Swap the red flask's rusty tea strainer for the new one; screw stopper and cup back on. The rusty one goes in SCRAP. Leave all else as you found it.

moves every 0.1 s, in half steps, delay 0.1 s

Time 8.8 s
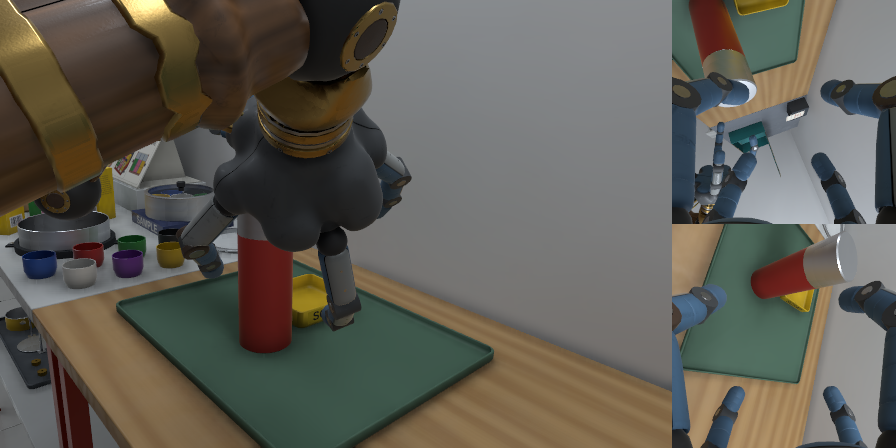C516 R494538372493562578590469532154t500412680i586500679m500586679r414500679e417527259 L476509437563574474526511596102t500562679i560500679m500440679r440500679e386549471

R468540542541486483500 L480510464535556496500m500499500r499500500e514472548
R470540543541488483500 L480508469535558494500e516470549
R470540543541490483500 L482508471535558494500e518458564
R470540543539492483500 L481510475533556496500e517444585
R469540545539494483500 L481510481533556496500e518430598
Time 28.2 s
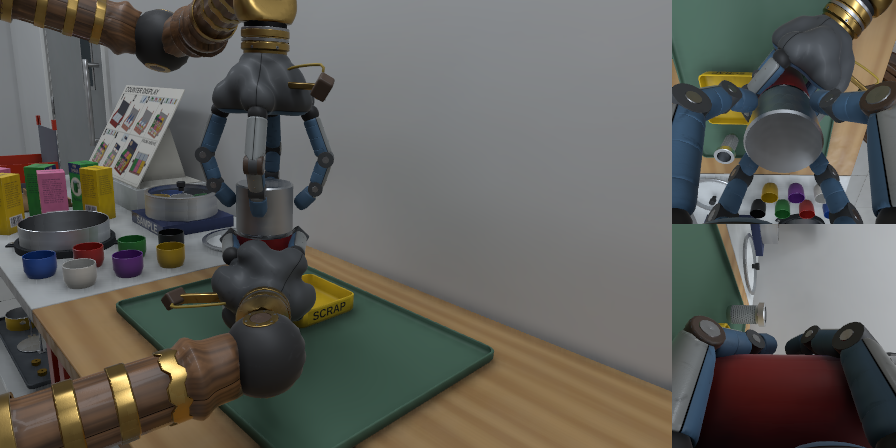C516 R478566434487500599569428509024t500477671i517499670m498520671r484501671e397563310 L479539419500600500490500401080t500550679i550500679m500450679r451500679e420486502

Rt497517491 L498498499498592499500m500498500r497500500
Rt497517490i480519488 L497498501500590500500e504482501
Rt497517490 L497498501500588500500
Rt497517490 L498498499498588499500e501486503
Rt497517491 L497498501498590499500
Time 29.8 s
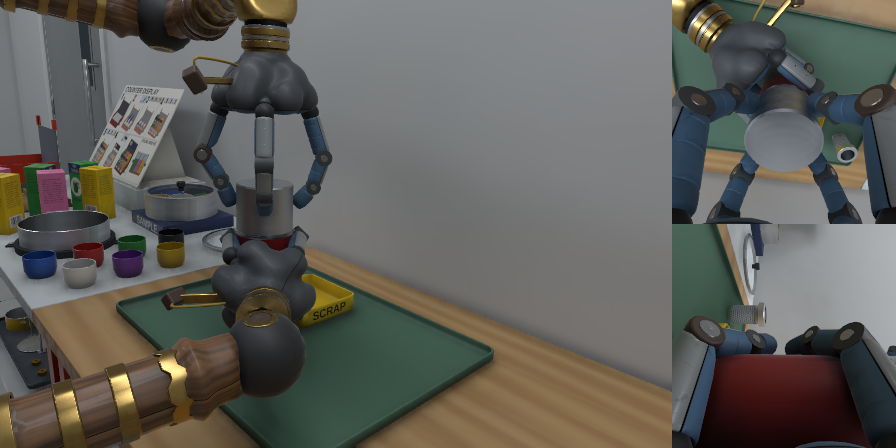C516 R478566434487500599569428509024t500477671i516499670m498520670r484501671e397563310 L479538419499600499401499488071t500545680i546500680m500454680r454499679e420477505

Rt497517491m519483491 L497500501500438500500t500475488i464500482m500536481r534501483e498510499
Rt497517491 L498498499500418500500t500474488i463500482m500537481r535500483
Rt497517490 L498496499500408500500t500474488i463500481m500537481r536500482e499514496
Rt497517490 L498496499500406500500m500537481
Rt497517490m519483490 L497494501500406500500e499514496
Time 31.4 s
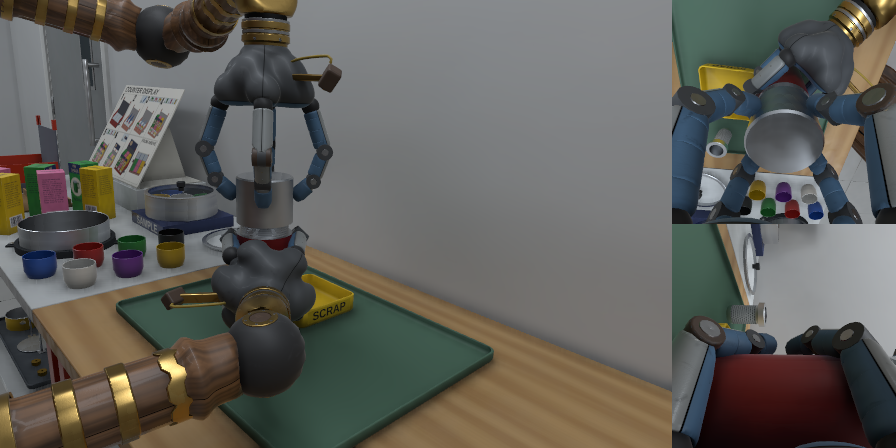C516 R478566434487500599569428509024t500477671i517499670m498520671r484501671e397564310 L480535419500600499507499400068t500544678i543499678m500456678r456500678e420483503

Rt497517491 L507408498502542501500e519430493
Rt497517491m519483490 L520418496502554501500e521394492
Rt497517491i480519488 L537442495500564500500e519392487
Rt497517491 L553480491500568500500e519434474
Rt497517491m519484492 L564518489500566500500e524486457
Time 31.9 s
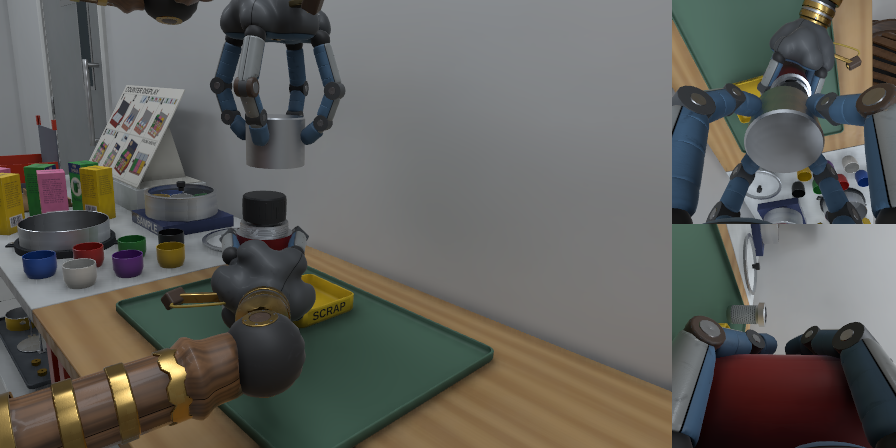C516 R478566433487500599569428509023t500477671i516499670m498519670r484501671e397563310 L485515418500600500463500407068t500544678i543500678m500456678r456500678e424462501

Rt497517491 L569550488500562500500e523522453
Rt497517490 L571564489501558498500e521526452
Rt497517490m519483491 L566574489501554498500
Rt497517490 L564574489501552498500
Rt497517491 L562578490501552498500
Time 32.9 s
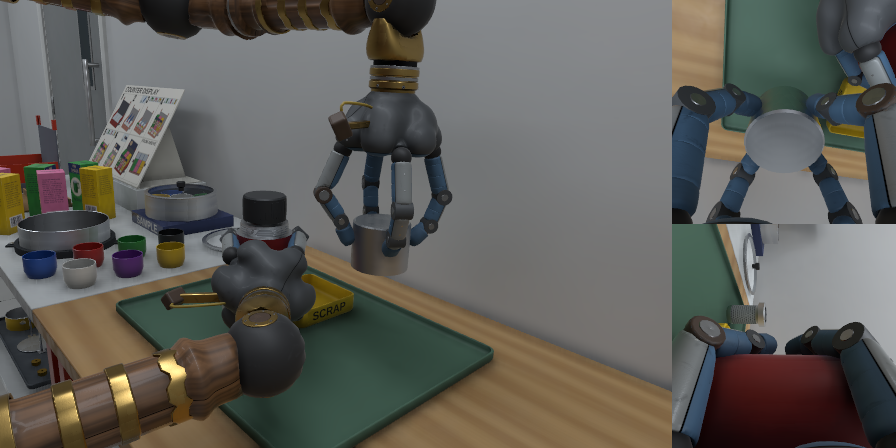C516 R478566433487500599569428509024t500477671i517499670m498520671r484501671e397564310 L520551412498600501401498488068t500544678i543500678m500456678r456500678e435474471

Rt497517490m519483490 L520598498501544496500
Rt497517490 L511596499501540498500e500538448
Rt497517491 L504578501501530498500
Rt497517491m519484492 L499556502501520498500i464502483m501537482
Rt497517491 L496538501501510498500
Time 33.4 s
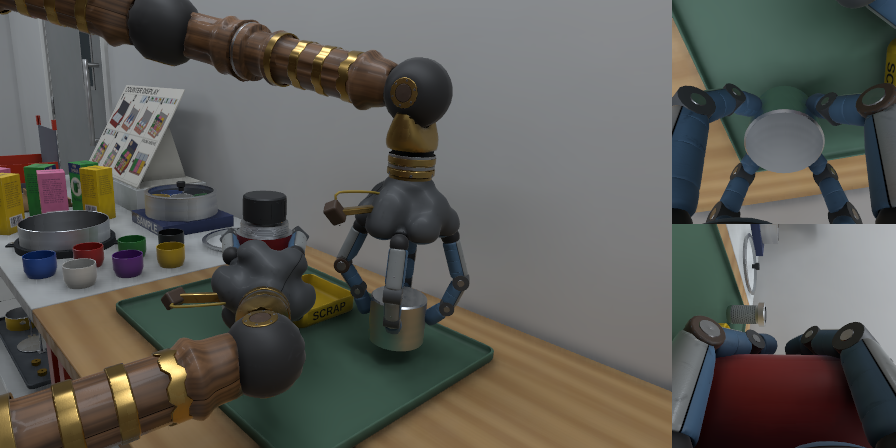C516 R478566433487500599569428509023t500477671i517499670m498519670r484501671e397564310 L526576411499600501404499527068t500544678i543500678m500456678r456500678e435484458

Rt497517491 L496522501
Rt497517491m519483491 L497508503
Rt497517491
Rt497517491
Rt497517491
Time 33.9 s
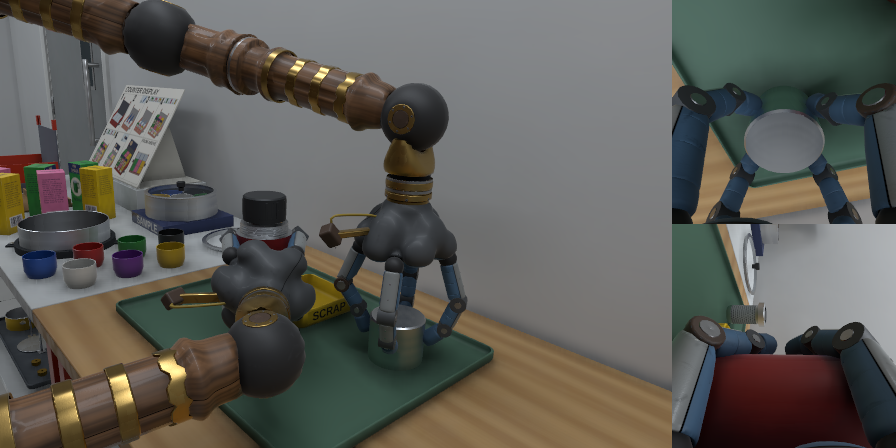C516 R478566433487500599569428509024t500477671i517499670m498520671r484501671e397564310 L526581411500600501405499532068t500544678i544500678m501456678r456500678e435487456

Rt497517491 Lt500481492i474501489m501527488r526500489
Rt497517490 Lt500494498i492500498m500508498r508500498
Rt497517490 Lt500501500i501500500m500499500r499500500
Rt497517490 L497502501500498500500t500501500i501500500m500499500r499500500
Rt497517491 L496500501t500502500i501500500m500499500r499500500
Rt497517491 L496496501t500502500i502500500m500498500r498500500
Rt497517491 L496490501500502500500t500505500i505500500m500494500r495500500
Rt497517491 L497474501500516500500t500505500i507500500m500493500r494500500
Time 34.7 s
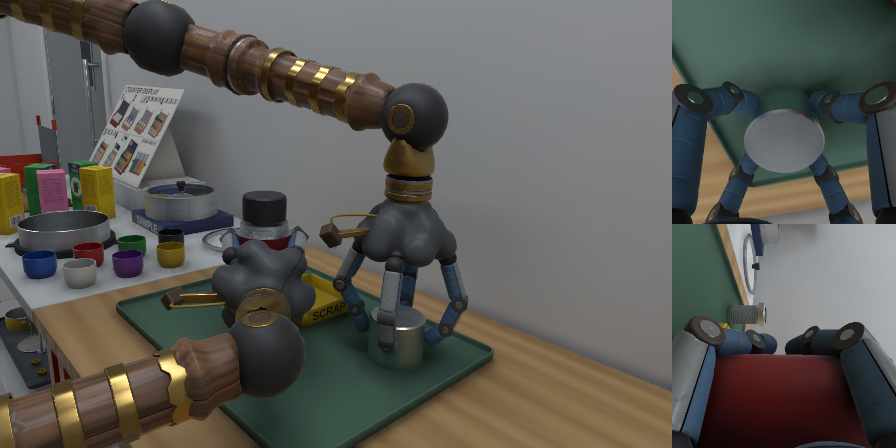C516 R478566433487500599569428509024t500477671i517499670m498520671r484501671e397564310 L526581411500600501405499531074t500547678i547500678m500454678r453500678e435487456

Rt497517490 L497454501500534500500i505500500m500495500
Rt497517490 L497434501500552500500i503500501
Rt497517490 L496420501500564500500r499500501
Rt497517491 L496414501500568500500e510452514
Rt497517491 L496414501499570502500
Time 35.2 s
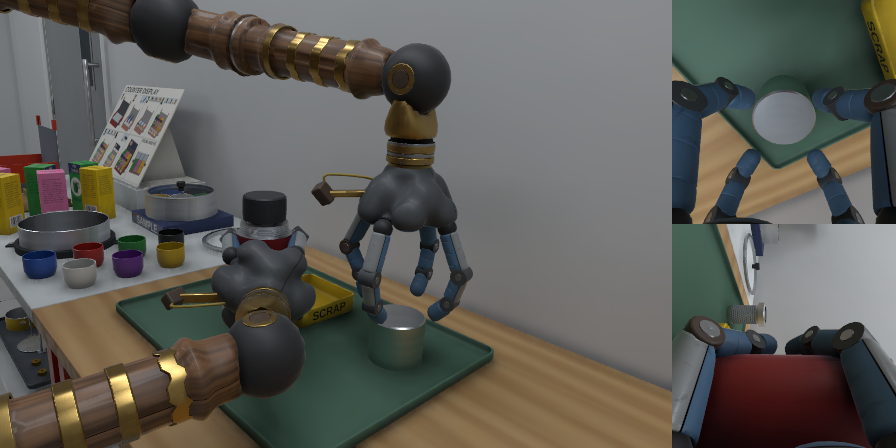C516 R478566433487500599569428509024t500477671i517499670m498520671r484501671e397564310 L526568411501600501423500563085t500552678i553500679m500448678r448500678e436481462

Rt497517491 L493418502499570502500
Rt497517491 L488426505501570503500
Rt497517491 L484434503501570503500e500462513
Rt497517491 L480440504499570502500
Rt497517491m520483490 L473448506499570502500
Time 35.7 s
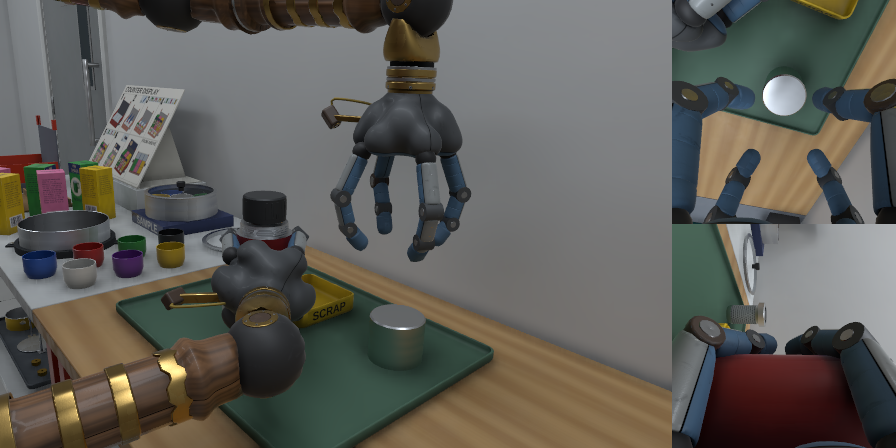C516 R478566433487500599569428509024t500477671i517499670m498520671r484501671e397564310 L524547411500600502479499598085t500552678i553500679m500448678r447500679e436469468

Rt497517491 L469456505499570502500
Rt497517491 L466462508499570502500e496480526
Rt497517490 L464466508499570502500e493482529
Rt497517491 L460472508499570502500e489488534
Rt497517491m519484492 L455478509499570502500e489492534
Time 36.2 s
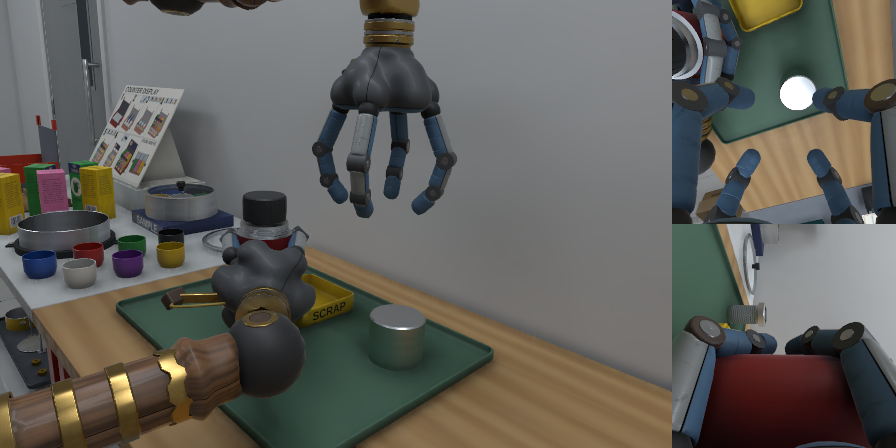C516 R478566433487500599569428509023t500477671i517499670m499519670r484501671e397563310 L516535413500600501545499589085t500552678i553500679m500448678r447500679e434463478

Rt497517491 L453480510499570502500e486492538
Rt497517491 L451482510499570502500e484496539
Rt497517491m519483491 L448488511499570502500e484502537
Rt497517491 L446492510499570502500e485502535
Rt497517490 L445496510499570502500e482502538
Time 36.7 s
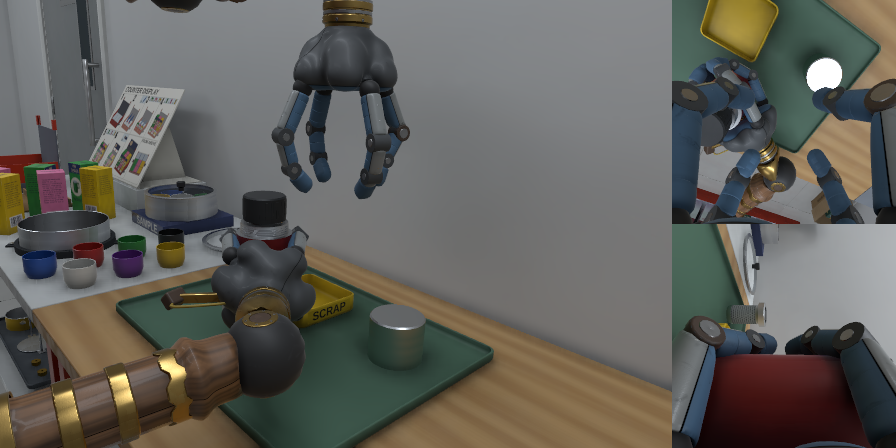C516 R478566433487500599569428509024t500477671i517499670m498520671r484501671e397563310 L504530415501600501591499541085t500552678i553500679m500448678r447500679e430461489

Rt497517490 L444498512497570501500e482504538
Rt497517490r516481491 L444496512499570502500e480502538
Rt497517491 L444496512499568502500e480498536
Rt497517491 L442498511499568502500
Rt497517491m519483490 L446498510499564502500
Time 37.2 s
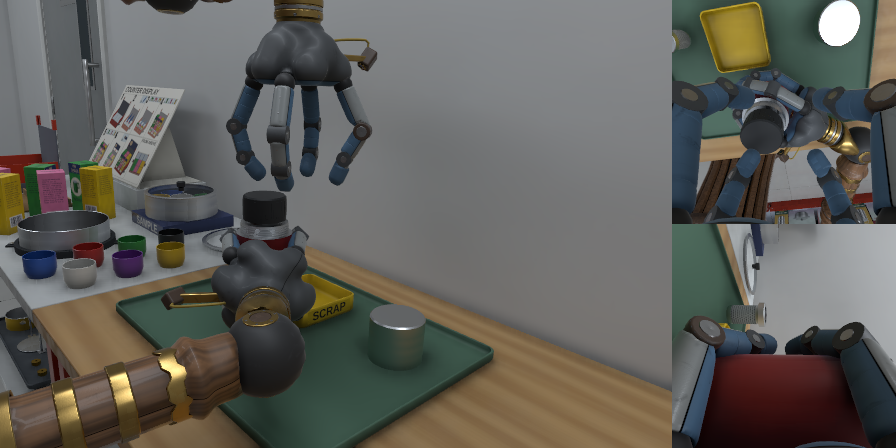C516 R478566434487500599569428509024t500477671i517499670m498520671r484501671e397563310 L489530418501600500597499475085t500552678i553500679m500448678r447500679e425460501

Rt497517490 L458496506499550502500
Rt497517490 L471498506499534502500
Rt497517490m519484491r517481490 L485498502500518500500
Rt497517491m519484492 Le500496500
Rt497517491
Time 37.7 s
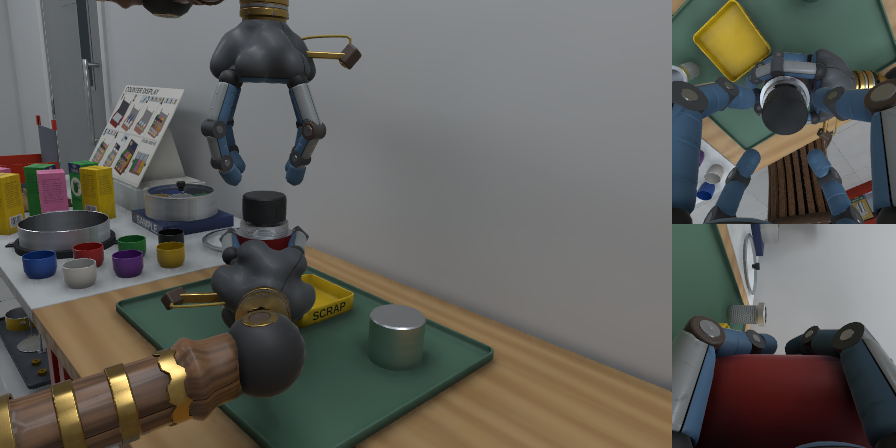C516 R478566434487500599569428509023t500477671i517499670m498519670r484501671e397564310 L479529419500600499578499438085t500552678i553500679m500448678r447500679e421461506

Rt497517491 L497500501
Rt497517491
Rt497517491i480519489 Lt500501501i499500500r501500500
Rt497517490m520483490 L497502501497504501500t500496501i495500500m500504501r506500500
Rt497517490 L498510499497510501500
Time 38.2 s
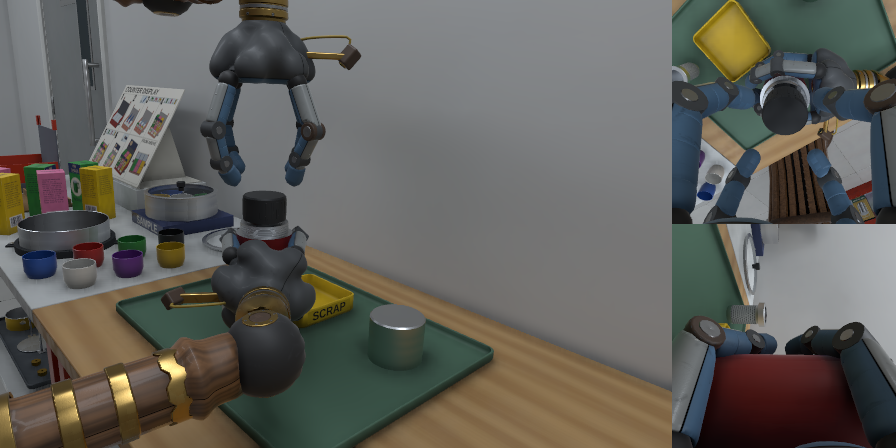C516 R478566434487500599569428509024t500477671i517499670m498520670r484501671e397564310 L479529419500600499578499437086t500553679i553500679m500448678r448500679e421461506

Rt497517490i479519487 L500524500500512500500t500494500i495500500m500504500r506500500
Rt497517491m520484492 L500538500500514500500t500494500i495500500m500506500r506500500
Rt497517491 L498542499500512500500t500494500i495500500m500506500r506500500
Rt497517491 L498538499500506500500t500494500i495500500r506500500e501516496
Rt497517490i480519488m520483490 L498526499t500494500i495500500m500506500r506500500
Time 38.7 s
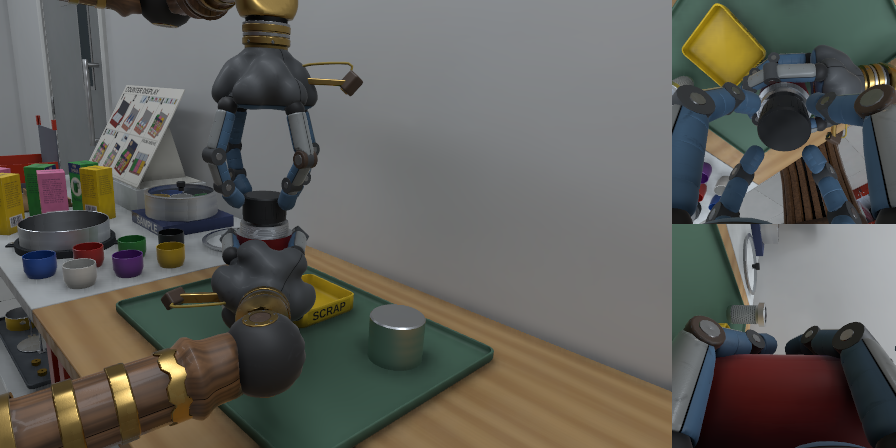C516 R478566434487500599569428509024t500477671i517499670m498520671r484501671e397564310 L479538419499600499570500429069t500543679i545500679m500455679r457500679e421466506

Rt497517491 Lt500494500i495500500m500506500r506500500
Rt497517490 Lt500494500i495500500m500506500r506500500
Rt497517490m519484491 Lt500494500i495500500m500506500r506500500
Rt497517490 Lt500499500i495500500m500506500r501500500
Rt497517491 Lt500500499i495500500m500501499
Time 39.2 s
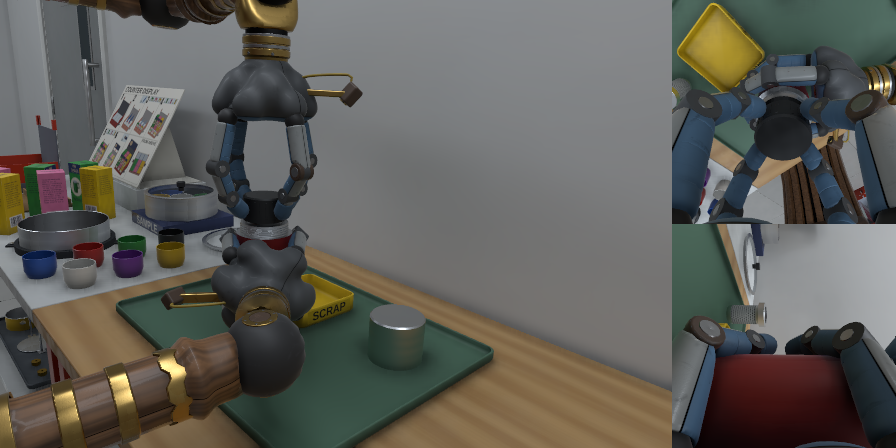C516 R478566434487500599569428509023t500477671i517499670m498520670r484501671e397564310 L479540419499600499570500429055t500536680i538500679m500462680r463500680e421467506

Rt497517491 Lt500491496i491500496m500511495r512500495
Rt497517491 Lt500480491i477500489m500525488r528500487
Rt497517491 L497498501500492500500t500471485i464500479m500538479r540500477
R498504499t497517491 L497498501500478500500t500470484i462500478m500540477r541500475
Rt497517490m520484492 L497498501500460500500m499539477r540501476
Rt497517490 L497496501500442500500i462498478m496539478r539503477
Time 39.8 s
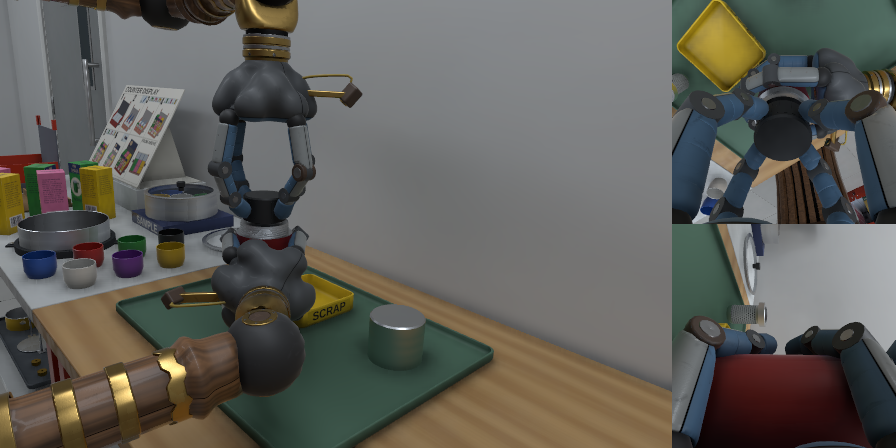C516 R478566434487501599569428509023t500477671i517499670m498520670r484501671e397564310 L479541419499600498576500435051t500534678i536502678m503464678r466498678e421467506

Rt497517491 L497496501499426502500t500472485m494539478r538505478e501504498
Rt497517491 L496496501501414503500
Rt497517491m520483490 L496496501501408503500
Rt497517490 L496496499501406503500e501506498
Rt497517490 L498496499501406503500
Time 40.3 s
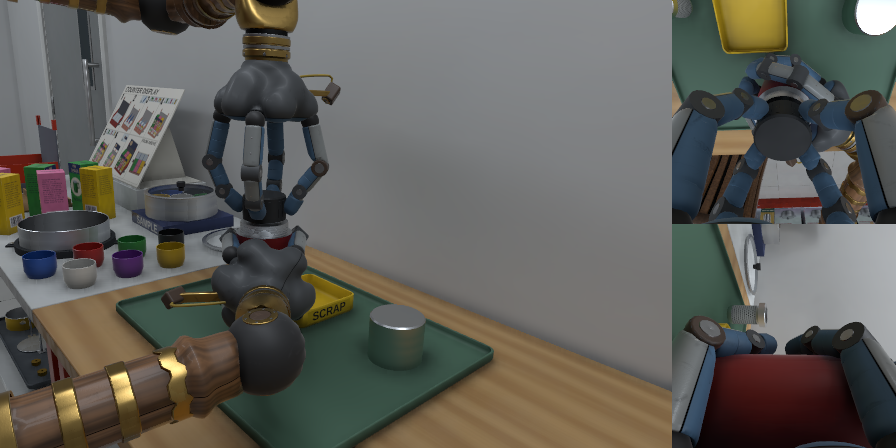C516 R478566434487501599569428510024t500477671i517499670m499520671r484501671e397563310 L479541419499600498600501500050t500534678i536501678m502464678r466499679e421469506

Rt497517490m519484491 L496496499502406501500
Rt497517491 L496496501502406501500i462497478r539504477e501510496
Rt497517491 L496496501499406502500
Rt497517491 L496496501499406502500e501508496
Rt497517491 L496496499501406503500
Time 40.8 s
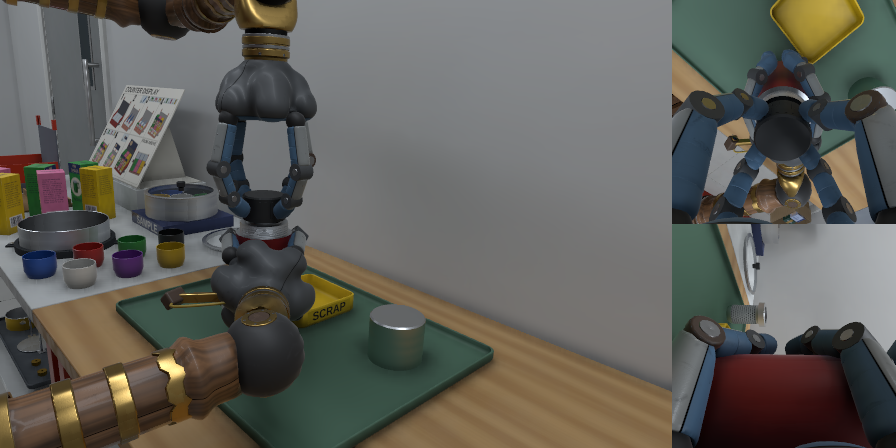C516 R478566434487500599569428509023t500477671i517499670m499520670r484501671e397564310 L480541419499600498562502579050t500534678i536501678m501464678r466499679e420472506

Rt497517491m519484492 L496496499501406503500
Rt497517490 L496496499499406502500e501510496
Rt497517490 L496496499499406502500
Rt497517490 L496496499499406502500
Rt497517491 L498496499501406503500e502512492
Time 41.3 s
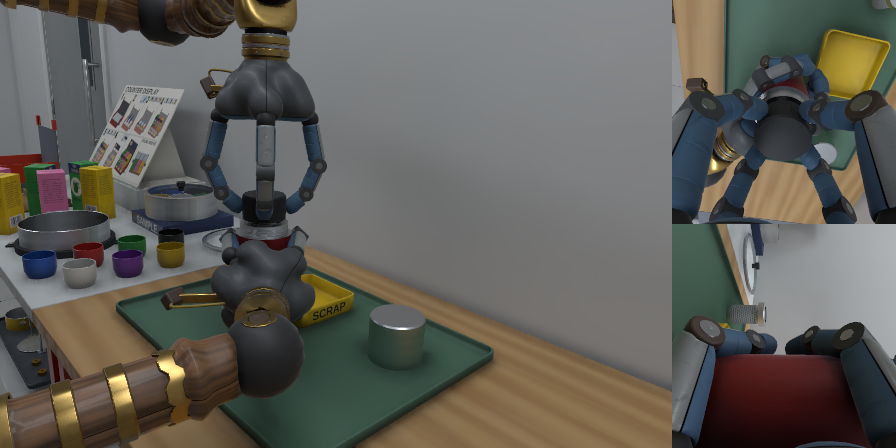C516 R478566433487500599569428509024t500477671i517499670m499520671r484501671e396564310 L479540419499600499477501597050t500534678i536500678m501464678r466499679e420474506

Rt497517491 L498496499501406503500
Rt497517491m520483491 L496496499499406502500e499512497
Rt497517491 L496496499499406502500
Rt497517491 L498496499499406502500e499514497
Rt497517490 L498496499499406502500m495539478r539505477
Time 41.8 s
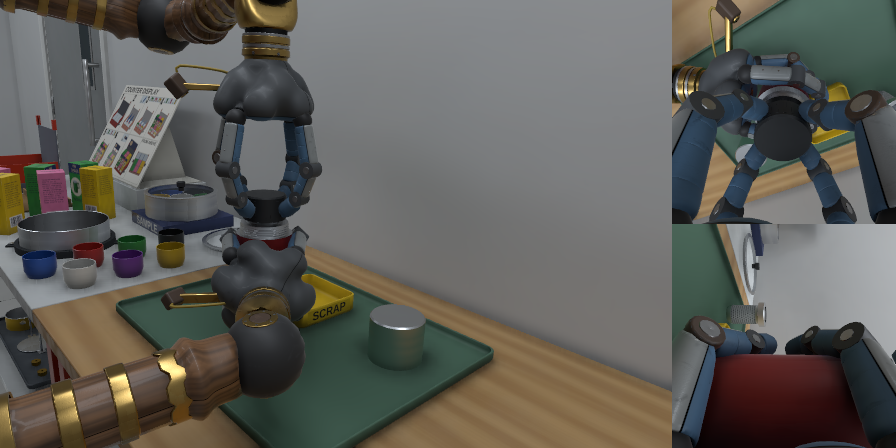C516 R478566433487500599569428509024t500477671i517499670m499520671r484501671e397563310 L479540419499600499409500542050t500534678i536500678m501464678r466499679e420478505

Rt497517490m519483490 L498496499499406502500
Rt497517491i480519489 L498496499499406502500e499514496
Rt497517491 L498496499500406500500
Rt497517491 L498496499502406501500
Rt497517491i479519487m519484492 L497496501499406502500e497520495
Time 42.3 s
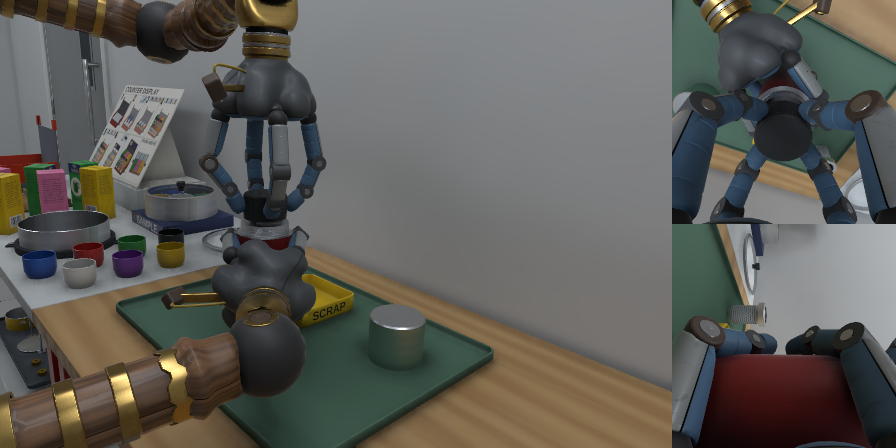C516 R478566434487500599569428509023t500477671i517499670m498520670r484501671e397563310 L479540419499600499411499455050t500534678i536500678m500464678r465500679e419482504

Rt497517491 L498496499499406502500
Rt497517491 L497496501500406500500e498520493
Rt497517490 L496496501500408500500
Rt497517491 L496496501499406502500e498520493
Rt497517491 L498496499501406503500
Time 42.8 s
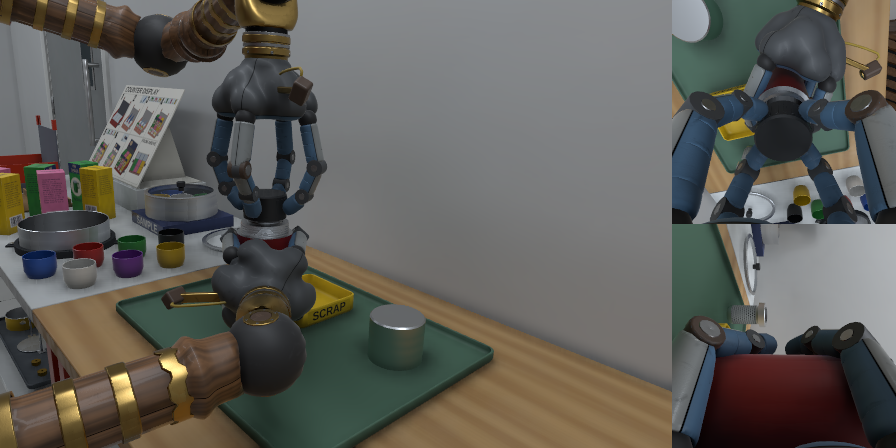C516 R478566434487501599569428510024t500477671i517499670m499520671r484501671e397563310 L479540419499600498479498402050t500534678i536500678m500464678r465500679e418489502

Rt497517491i480519489 L498498499502436501500
Rt497517491 L498498499500474500500
Rt497517490i480519488
Rt497517490i479519487 Li463500478m498539478r540503476
Rt497517491 Lt500475487i466500480m498535480r537503479
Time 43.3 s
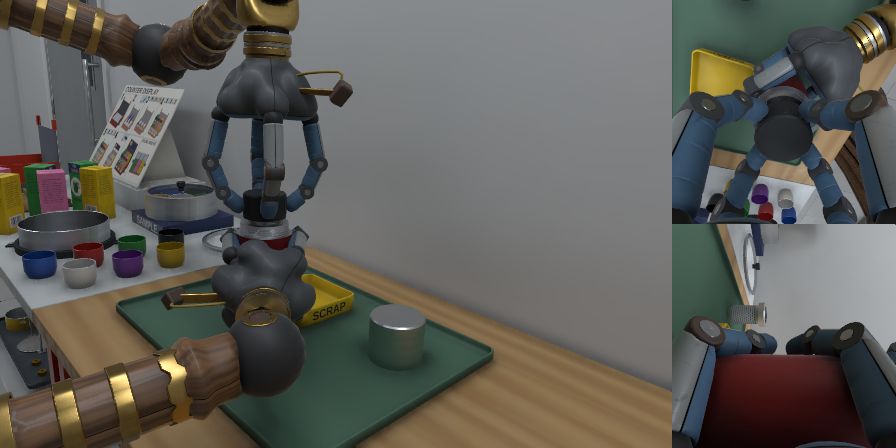C516 R478566434487500599569428509024t500477671i517499670m498520671r484501671e397563310 L480540419498600498527499404050t500534678i535500678m500464678r465500679e418492501

Rt497517491 Lt500488495i484500493m499517493r518501493
Rt497517491i480519488m520483491 Lt500501500i500500501m500500501r500500501
Rt497517490 L497498501501502498500i501500500m500499500r499500500
Rt497517490 L497498501501504498500t500501500i501500500m500499500r499500500
Rt497517490 L497500501500532500500t500501499i501500499m500498499r499500499e501490504
Rt497517491 L497498501498570499500t500503499i503500499m500497499r497500499
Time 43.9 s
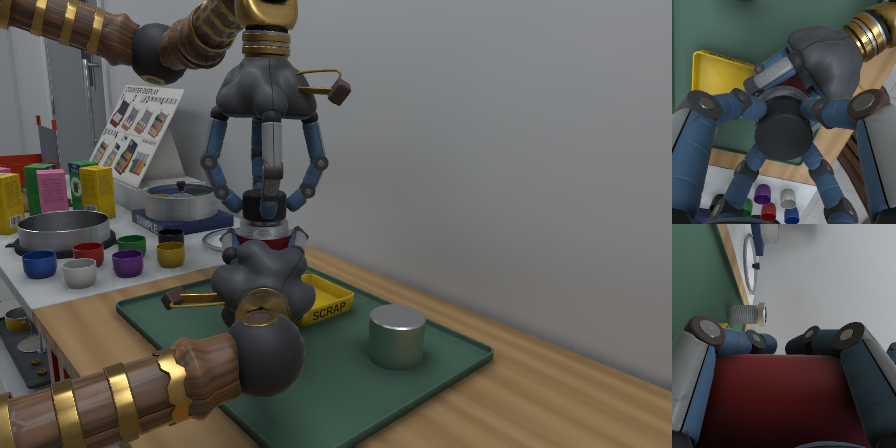C516 R478566434487500599569428509024t500477671i517499670m499520671r484501671e397564310 L479540419499600499522499402056t500537679i538500679m500462679r463500680e418492501

Rt497516491m519483490 L497498501499592497500t500507500i507500500m500493500r492500499e503474509
Rt497516491 L497500501499596497500i507500500m500495500
Rt497517491 L497498501498596499500i504500501r496500500
Rt497517491 L498498499498594499500t500501500e503480505
Rt497517491m519484492 L498498499499594497500i499500500
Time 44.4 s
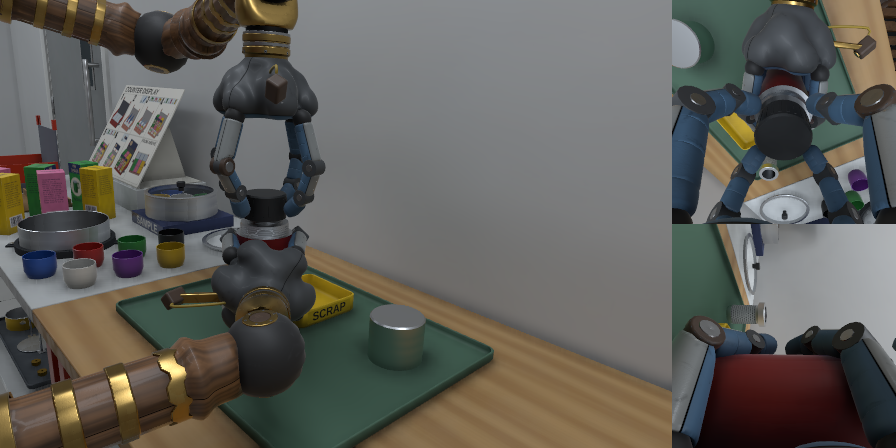C516 R478566434487500599569428509023t500477671i517499670m498520670r484501671e397564310 L479540419499600498440498420068t500544679i545500679m500456679r456500679e419486503

Rt497517491 L497498501499594497500e503480505
Rt497517491 L497500501498592499500
Rt497517491 L497498501500592500500e504482501
Rt497517491 L498498499499592497500
Rt497517490 L498498499499592497500e501484504
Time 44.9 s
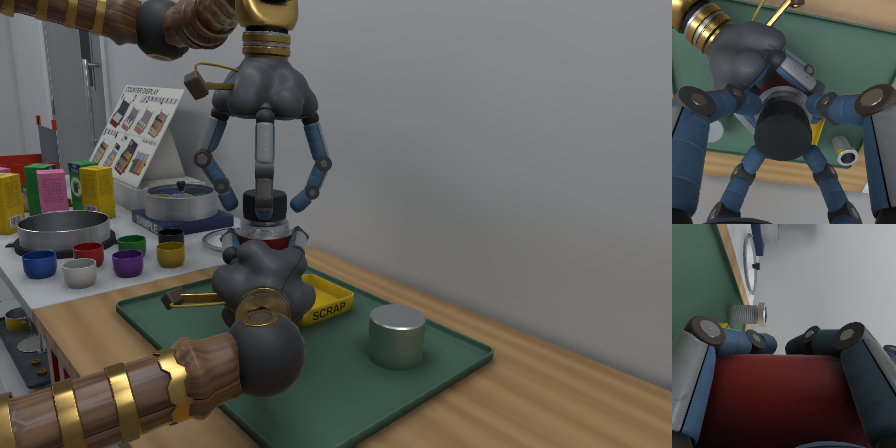C516 R478566434487500599569428509024t500477671i517499670m498520671r484501671e397563310 L479540419499600499400499497068t500544679i544500679m500456679r456500679e420481504

Rt497517490 L497500501498592499500
Rt497517491m520483491 L497498501500592500500e504482499
Rt497517491 L497498501499592497500
Rt497517491 L498498499499592497500
Rt497517490m519483490 L497500501499592497500e502488501
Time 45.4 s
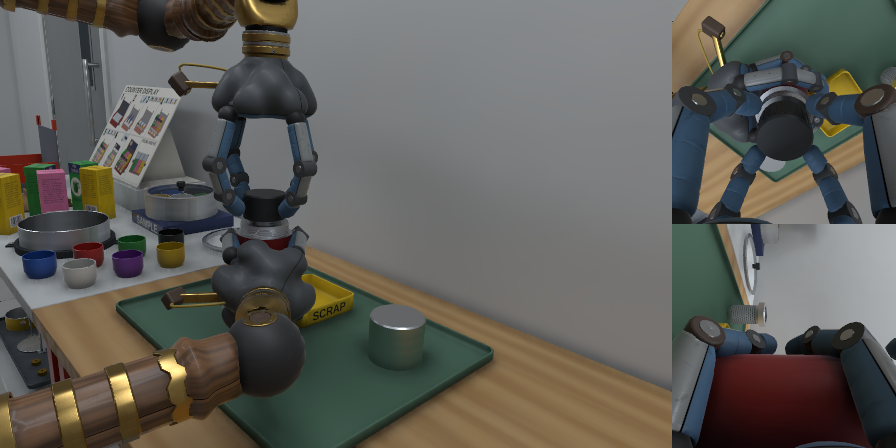C516 R478566434487500599569428509024t500477671i517499670m499520671r484501671e397563310 L479540419499600498434501575068t500544679i544500679m500456679r456500679e420476505

Rt497517491 L497498501501592498500
Rt497517491 L499498502501592498500e502488501
Rt497517491 L498498499498594499500
Rt497517491m519484492 L498498499498594499500e502488501
Rt497517491 L497498501499592497500
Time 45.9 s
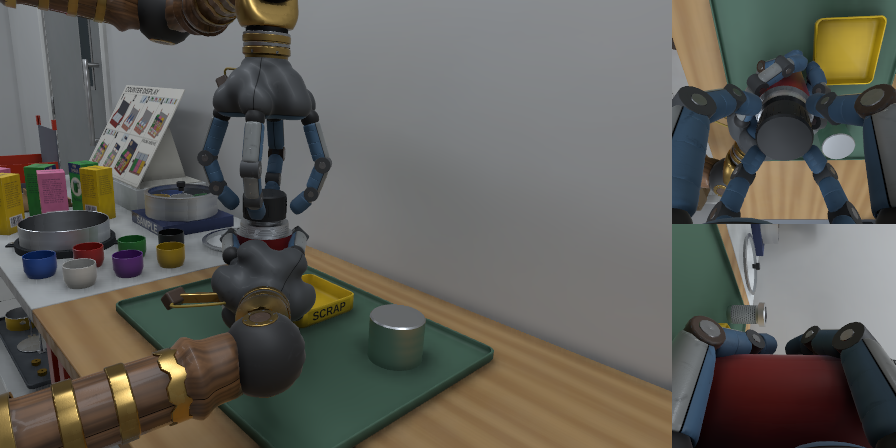C516 R478566434487500599569428509023t500477671i517499670m498520670r484501671e397564310 L479540419499600498517502598068t500544679i544500679m500456679r456500679e420473505

Rt497517491 L497498501499592497500e503488499
Rt497517491 L497500501499592497500
Rt497517491 L498498499499592497500
Rt497517491 L497498501499592497500e503490499
Rt497517491i480519489 L497498501499592497500
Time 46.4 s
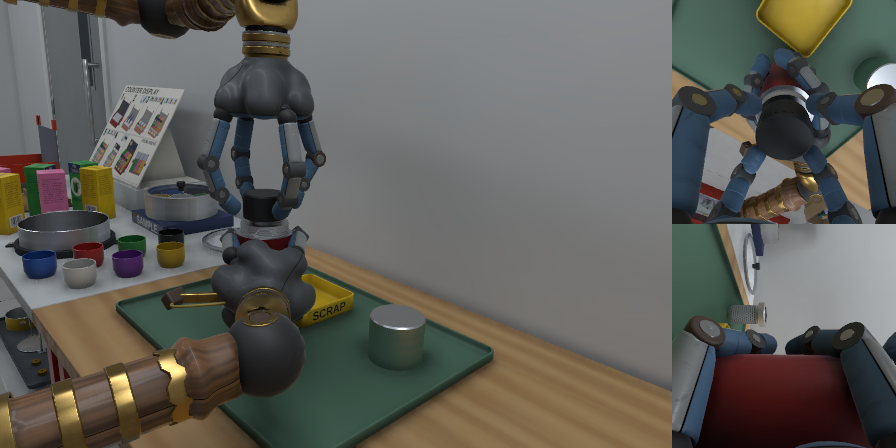C516 R478566434487500599569428509024t500477671i517499670m498520671r484501671e397563310 L479540419499600498587502549068t500544679i544500679m500456679r456500679e421471506

Rt497517491 L497498501501592498500
Rt497517490 L498500499501592498500e503490497
Rt497517490i479519487 L498500499498592499500
Rt497517491 L497498501498592499500
Rt497517491 L497498501499592497500e499494502
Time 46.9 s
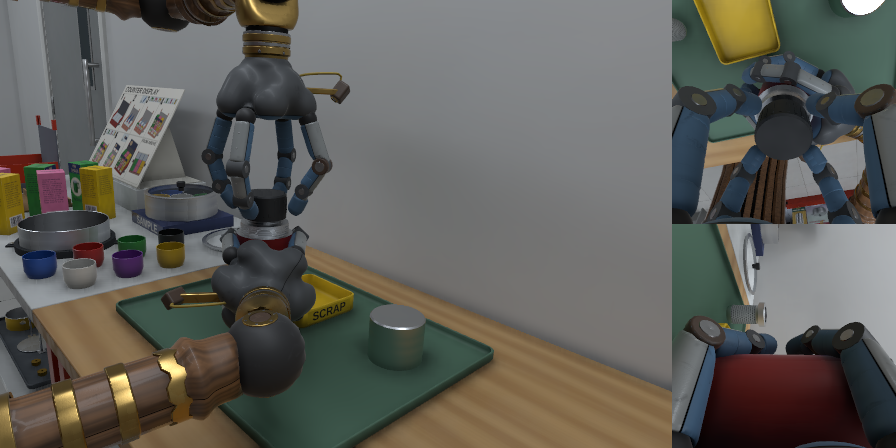C516 R478566434487500599569428509024t500477671i517499670m498520671r484501671e397563310 L479540419498600498593501463068t500544679i544500679m500456679r456500679e421468506

Rt497517491i480519488 L497498501499564497500
Rt497517490 L497498501500526500500
Rt497517490
Rt497517490
Rt497516491m520483490 Lt500499500r501500500
Rt497516491 Lt500493500i494500500m500506500r507500500
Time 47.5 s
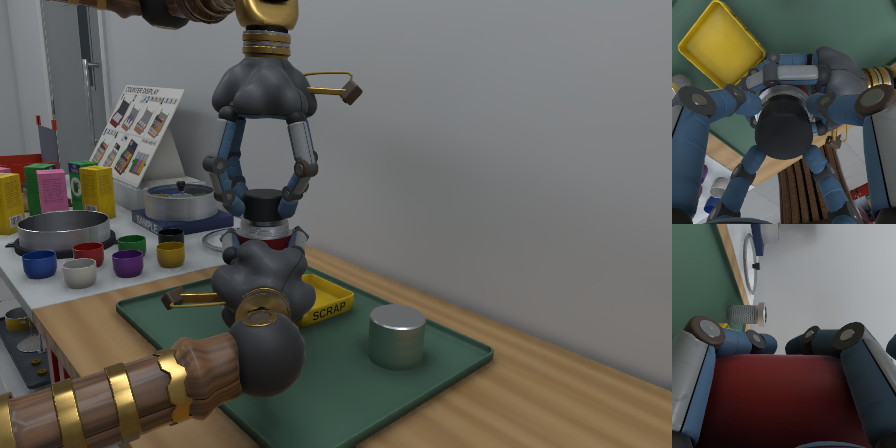C516 R478566434487500599569428509024t500477671i517499670m498520671r484501671e397564310 L479540419499600499573500431068t500544679i544500679m500456679r456500679e421467506

Rt497516491 L500498500501498498500t500488500i489500500m500511500r512500500
Rt497517491m519484491 Lt500489500i489500500m500511500r512500500
Rt497517491m519484492 Lt500496498i495500498m500505498r506500498
Rt497517491 L498498499500478500500t500489494i483500492m500518492r518500491
Rt497517491 L497500501500444500500t500479488i470500483m500531483r531500482
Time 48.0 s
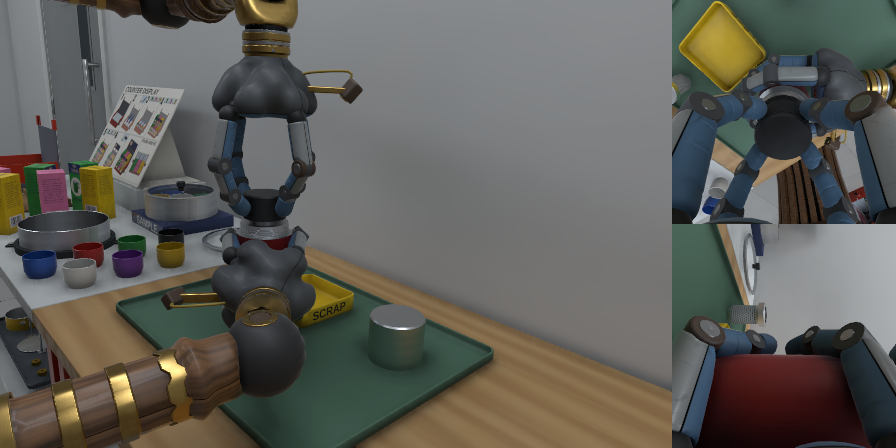C516 R478566434487500599569428509024t500477671i517499670m498520670r484501671e397564310 L480540419499600499575500433054t500536679i537500679m500462679r463500680e421466506

Rt497517491 L497498501500422500500t500475486i464500479m500536479r536500478e501506498
Rt497517491m520483491 L497496501500410500500t500475486m500536479r536500479
Rt497517491 L498496499502406501500e501504498
Rt497517490 L498494499501406503500t500476487
Rt497517490 L498494499499406502500e501506498
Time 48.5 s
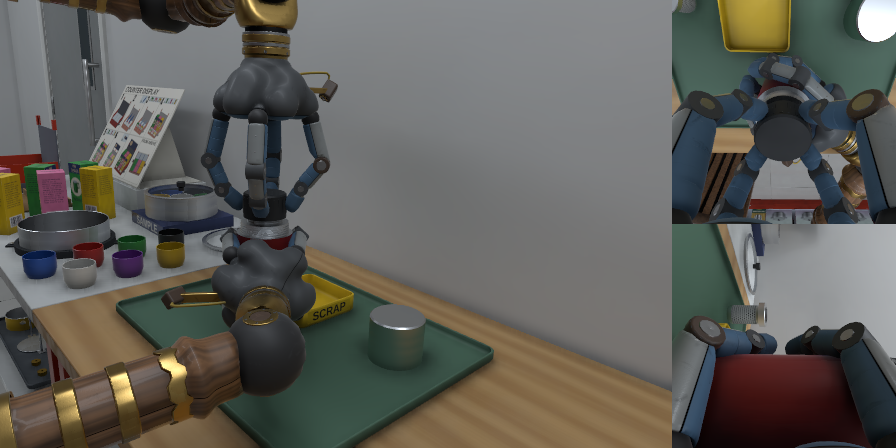C516 R478566434487500599569428509024t500477671i517499670m499520671r484501671e397563310 L480540419499600499600501506051t500534678i536500678m500464678r465500678e421468506

Rt497517491m519483490 L498494499500406500500
Rt497516491 L496494501502406501500
Rt497516491 L496494499502404501500e501508496
Rt497517491m519484491 L498494499500404500500
Rt497517491 L498494499500406500500e501508496
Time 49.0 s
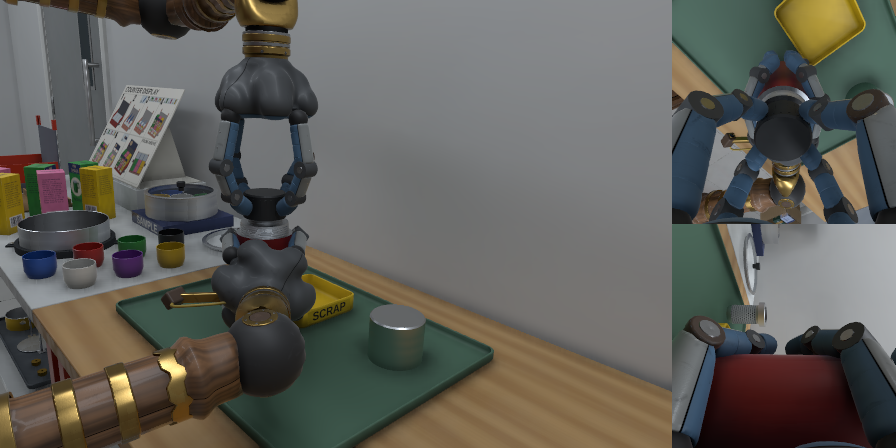C516 R478566433487500599569428509023t500477671i517499670m498520670r484501671e397564310 L480540419500600499557501582051t500534678i536500678m500464678r465500678e421471505

Rt497517491m519484492 L498494499499406502500
Rt497517491 L498494499499406502500e501508496
Rt497517491 L496494499500406500500
Rt497517491 L496494499502406501500
Rt497517491 L498494499500404500500e502510494
